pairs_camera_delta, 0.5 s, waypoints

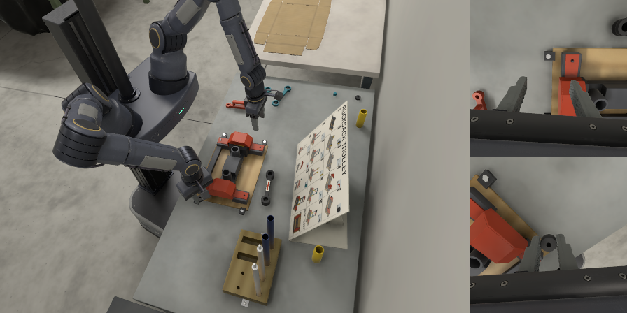R -122 143 1141, 9 59 81, -79 53 -30, 22. L 94 -139 1287, 15 61 78, -37 76 -53, 61. Base. Camera 1095, -10 -59 -80

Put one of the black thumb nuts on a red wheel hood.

R: position x=-9 y=-52 z=+76 rotation rx=-1.9 ry=-11.0 rz=-15.6 grip=-22 | L: position x=+103 y=-49 z=+8 rotation rx=-1.3 ry=+6.3 rz=+3.1 | base forward=+0 left=+0 turn_left=+0.0
